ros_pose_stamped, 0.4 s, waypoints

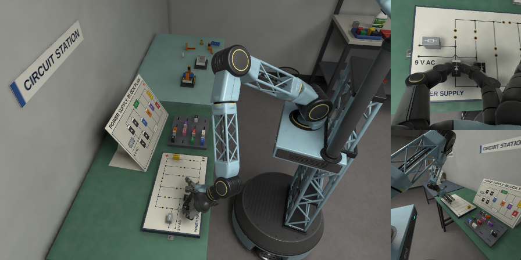R 476 557 36, 59 7 -81, 19 -98 5, 11, tips 0 -17 175, 30 126 156, 0 17 177, -30 125 156. Camera 243 1141 1127, 23 -68 -70, -94 -35 2
pose: {position: {x: 0.4765, y: 0.5566, z: 0.0363}, orientation: {x: -0.945, y: -0.101, z: -0.311, w: 0.005}}
gripper: {position: 0.0106}
thumb: {thumb_x: 0.0000, thumb_y: -0.0174, thumb_z: 0.1747}
index: {index_x: 0.0303, index_y: 0.1260, index_z: 0.1558}
middle: {middle_x: 0.0000, middle_y: 0.0166, middle_z: 0.1769}
ring: {ring_x: -0.0303, ring_y: 0.1253, ring_z: 0.1564}

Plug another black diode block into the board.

pose: {position: {x: 0.4763, y: 0.5565, z: 0.0390}, orientation: {x: -0.945, y: -0.101, z: -0.312, w: 0.005}}
gripper: {position: 0.0146}
thumb: {thumb_x: 0.0000, thumb_y: -0.0199, thumb_z: 0.1742}
index: {index_x: 0.0303, index_y: 0.1262, index_z: 0.1556}
middle: {middle_x: 0.0000, middle_y: 0.0187, middle_z: 0.1769}
ring: {ring_x: -0.0303, ring_y: 0.1267, ring_z: 0.1558}
